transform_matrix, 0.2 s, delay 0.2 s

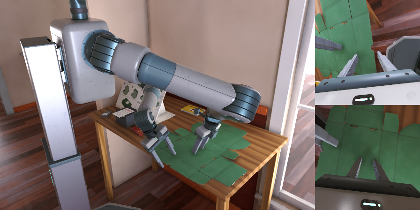R 488 -185 18, -8 37 -93, 98 20 0, 45. L 317 -167 17, 39 -5 -92, -91 -19 -38, 75. Base. Camera -184 -1005 729, 44 80 -41, 87 -50 -4
right matrix: -0.190 0.979 -0.077 0.488 0.906 0.205 0.370 -0.185 0.378 0.001 -0.926 0.018; gripper: 0.045
left matrix: 0.149 -0.908 0.392 0.317 -0.981 -0.185 -0.055 -0.167 0.122 -0.376 -0.918 0.017; gripper: 0.075
base: 0.000 0.000 0.000

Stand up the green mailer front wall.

right matrix: -0.188 0.979 -0.075 0.488 0.907 0.203 0.370 -0.184 0.378 0.001 -0.926 0.014
left matrix: 0.150 -0.908 0.391 0.333 -0.981 -0.186 -0.056 -0.164 0.124 -0.375 -0.919 0.036
